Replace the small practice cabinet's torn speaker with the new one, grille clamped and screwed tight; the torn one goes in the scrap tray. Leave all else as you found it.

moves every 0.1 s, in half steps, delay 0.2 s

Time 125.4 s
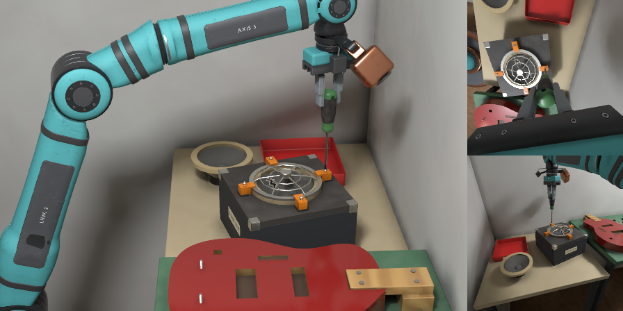C528 R549683645500600500586500550031

R496500498500346500500
R497500500500346500500
R497500500500346500500
R499500498501346502500
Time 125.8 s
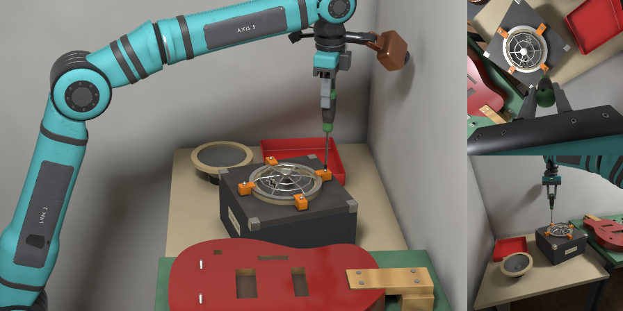C528 R548683645500600500521500598031

R499500498503346500500
R499500498503346500500
R497500500503346500500
R497500500500346500500
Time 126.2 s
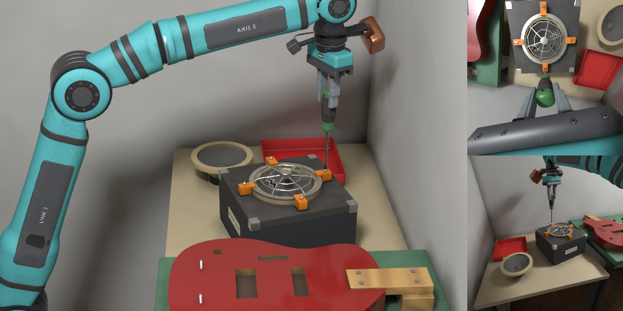C528 R549683645500600500442500582031

R498500501501346502500
R498500501501346502500
R498500501501346502500
R498500501501346502500
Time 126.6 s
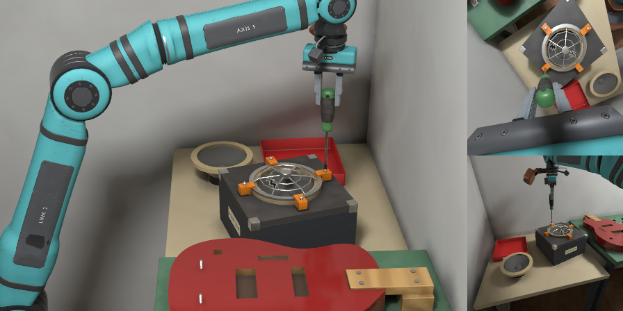C528 R549683644500600500401500512031

R498500501501346502500
R498500501500346500500
R497500502500350500500
R497500502500384500500
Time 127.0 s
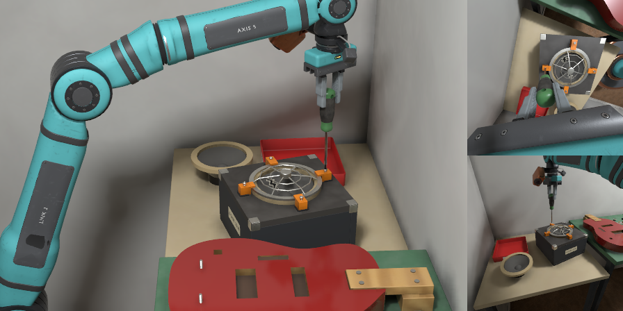C528 R549683644500600500424500435031

R497500502498428501500
hold
hold
hold
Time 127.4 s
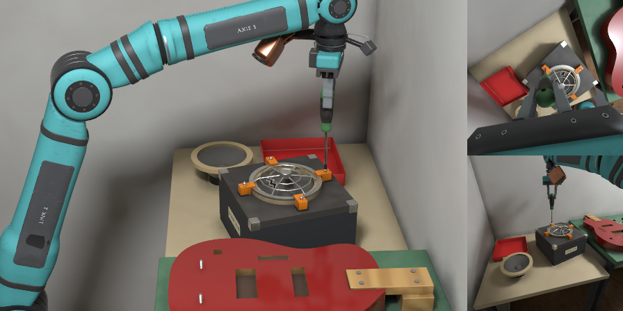C528 R549683644500600500481500402031

hold
R497494500501510502500
R497488500501526502500
R496486501500564500500
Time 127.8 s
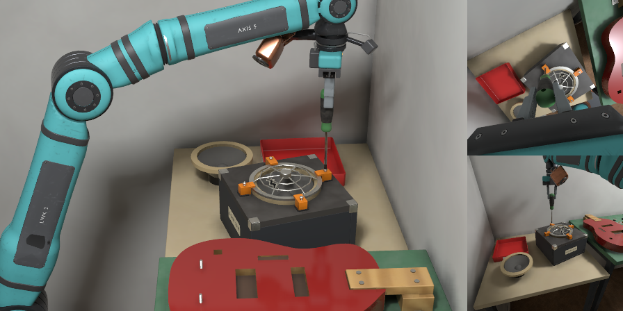C528 R549683645500600500487500401031

R494488499500602500500
R494492499500630500500
R496496498500642500500
R497496500500646500500
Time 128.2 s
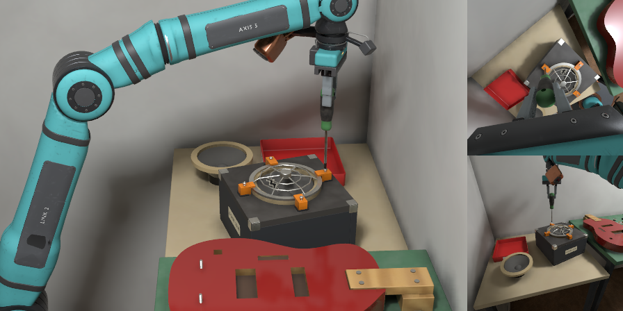C528 R549681645500600500460500408031

R496496501500648500500
R496496501500650500500
R494496499502650499500
R494496499499650498500
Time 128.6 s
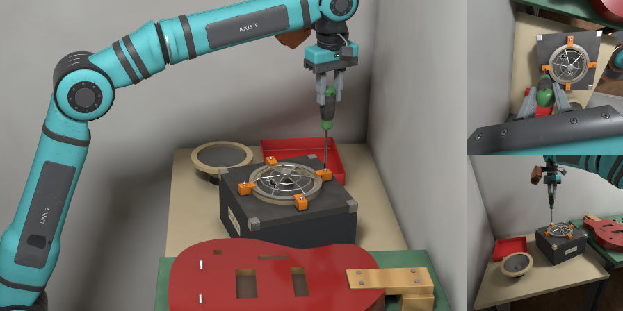C528 R549681644499600500407499463031

R494496502499650498500
R494496502499650498500
R495496503499650498500
R496496501499650498500
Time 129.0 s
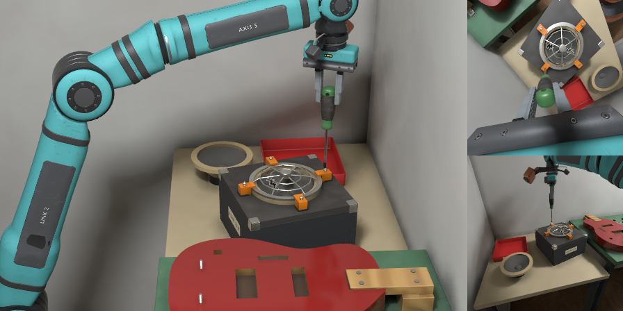C528 R549681644499600500409499542031

R497496502499650498500
R497496502500650500500
R497496502500650500500
R498496501500650500500
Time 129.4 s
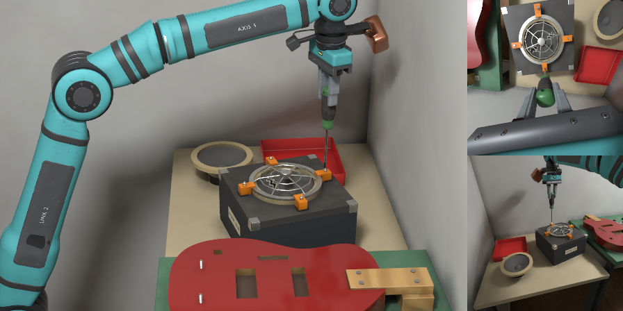C528 R548681645499600500468499595031

R498496501497650500500
R498498501497650500500
R498498501498650501500
R498498501500650500500
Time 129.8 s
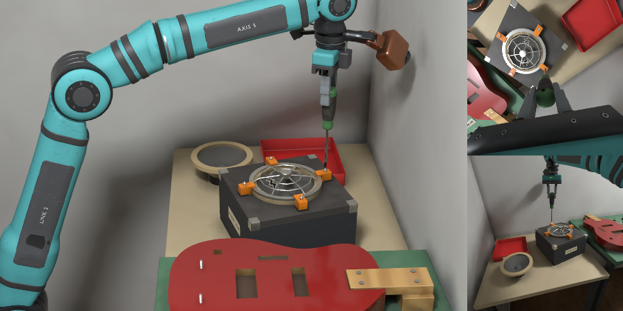C528 R548681645500600501548499588031

R498496501500650500500
R498496501498644501500
R497502502498610501500
R498508501498560501500
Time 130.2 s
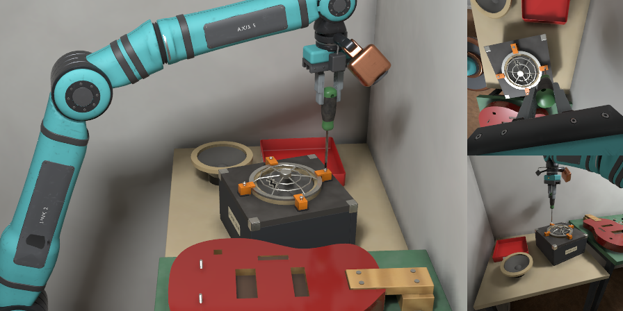C528 R549681645500600501597499526031

R496510501500486500500
R496504501500422500500
R494500499500378500500
R496500501500358500500
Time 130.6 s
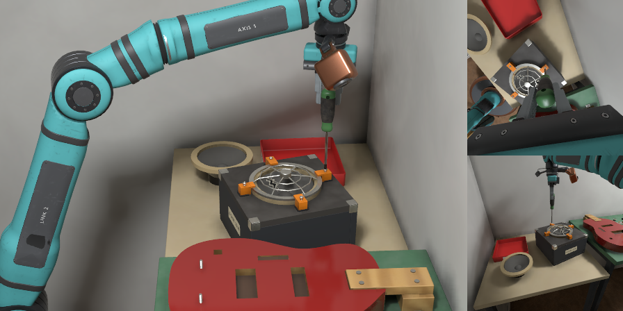C528 R549683645500600500599500483031

R496500501500352500500
R494500499500348500500
R496500498500348500500
R496500498501346502500
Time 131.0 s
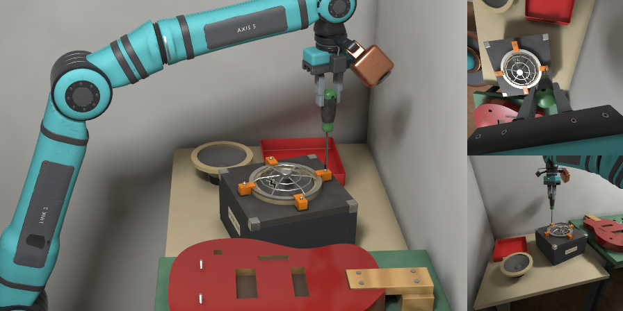C528 R549683645500600500586500550031

R496500498501346502500
R496500498501346502500
R496500498500346500500
R497500500501346502500
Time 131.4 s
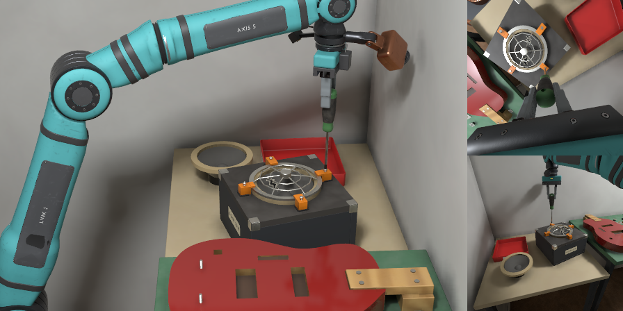C528 R549682645500600500521500598031

R497500500501346502500
R499500498501348502500
R497500500501348502500
R497500500501348502500
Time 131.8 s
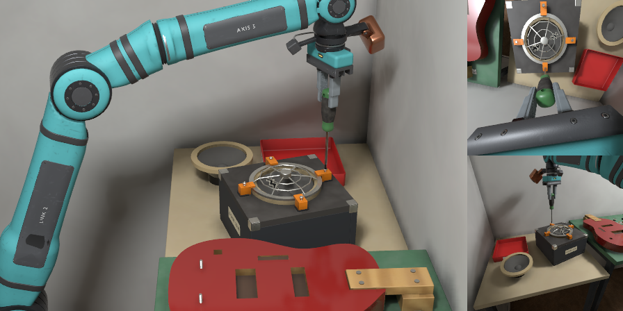C528 R548682645500600500442500581031

R497500500501346502500
R498500501501346502500
R498500501501346502500
R498500501501346502500
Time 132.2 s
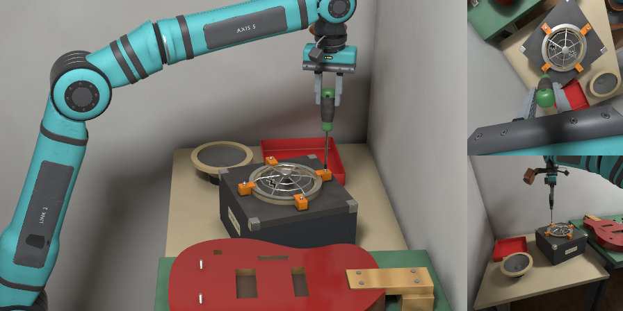C528 R549682644500600500401500512031

R498500501501346502500
R498500501500348500500
R497500502498350501500
R497500502498384501500
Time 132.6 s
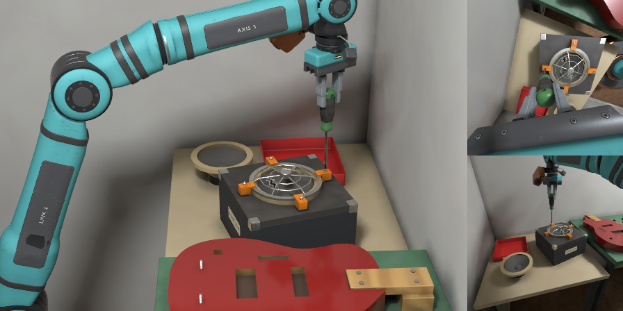C528 R549682644500600500424500435031

R497500502498428501500
hold
hold
hold
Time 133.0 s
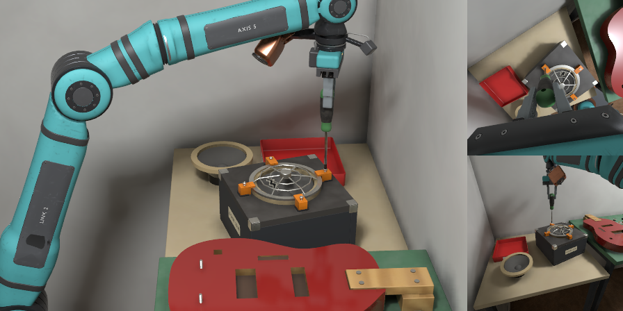C528 R549682645500600500482500402031

hold
R497494500500510500500
R497488500500526500500
R497486500500562500500
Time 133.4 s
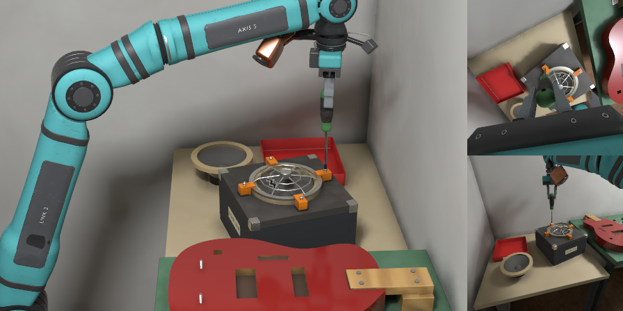C528 R549682645500600500487500401031

R494488499500598500500
R494492499500626500500
R494496499500638500500
R496496501502642499500
